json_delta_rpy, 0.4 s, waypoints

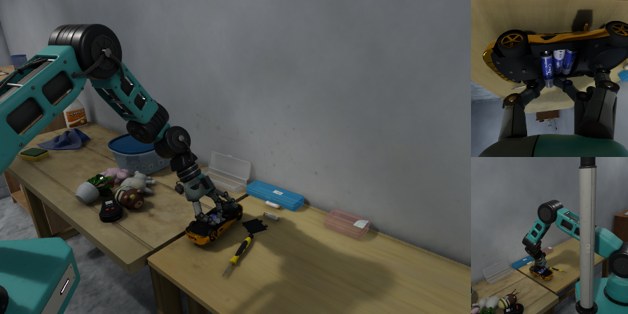R 412 374 811, 43 -22 -88, 61 79 10, 9, tips 0 -13 121, 19 65 121, 0 11 123, -19 65 121. Camera 452 -389 1318, 2 92 -40, 100 -4 -4

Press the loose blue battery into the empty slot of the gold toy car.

{"arm": {"position": {"x": -0.1, "y": 0.2, "z": -0.2}, "rotation": {"roll": 0.1, "pitch": 0.1, "yaw": 0.0}, "grip": 0.07, "thumb": {"thumb_x": 0.0, "thumb_y": -1.0, "thumb_z": 0.0}, "index": {"index_x": 0.0, "index_y": -0.3, "index_z": 0.1}, "middle": {"middle_x": 0.0, "middle_y": 1.1, "middle_z": 0.1}, "ring": {"ring_x": 0.0, "ring_y": -0.3, "ring_z": 0.1}}}
